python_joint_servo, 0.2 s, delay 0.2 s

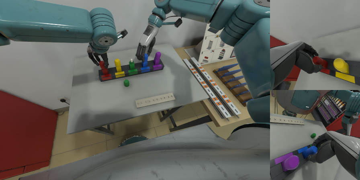R joints 109 33 -99 67 133 -86 -90, 554 -167 96, 0 0 -100, -51 86 0, 33, tips 15 23 125, 24 71 125, 6 71 125. L joints 120 10 -108 96 76 -96 128, 552 60 96, 0 -1 -100, -72 -70 1, 34, tips 15 -23 124, 24 -71 126, 6 -72 126. Torso joints 188. Base. Camera 186 -17 423, 48 -12 -87, -25 -97 0
right.servo_j([1.903, 0.570, -1.720, 1.169, 2.328, -1.492, -1.562])
right.gripper.move(0.033)
right.move_thumb(0.015, 0.023, 0.125)
right.move_index(0.024, 0.071, 0.125)
right.move_middle(0.006, 0.071, 0.125)
left.servo_j([2.098, 0.167, -1.881, 1.668, 1.318, -1.676, 2.241])
left.gripper.move(0.034)
left.move_thumb(0.015, -0.023, 0.124)
left.move_index(0.024, -0.071, 0.126)
left.move_middle(0.006, -0.072, 0.126)
torso.move(0.188)
base.move(0.000, 0.000, 0.000)

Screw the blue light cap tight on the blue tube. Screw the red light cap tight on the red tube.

right.servo_j([1.896, 0.297, -1.753, 0.831, 2.241, -1.912, -2.191])
right.move_index(0.024, 0.070, 0.125)
left.servo_j([2.049, -0.034, -1.900, 1.243, 1.610, -1.908, 2.654])
left.move_thumb(0.015, -0.022, 0.124)
left.move_index(0.024, -0.070, 0.126)
